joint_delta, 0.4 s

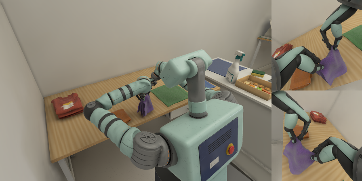R joints 69 43 -22 104 108 -111 63, 550 -93 916, -24 19 -95, 80 59 -9, 4, tips 13 31 105, 18 46 106, 4 50 104. L joints 101 42 -65 114 94 -108 142, 514 -25 917, -4 -30 -95, -98 -15 9, 2, tips 16 -29 105, 18 -44 106, 5 -43 104. Torso joints 131. Base. Camera -162 439 1523, 71 -44 -55, -55 -83 -4

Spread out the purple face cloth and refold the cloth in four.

R531516434592486483732496t505535481i497474487m500491496 L437584569560535567334498t502465481i496524486m500509495 B500500500
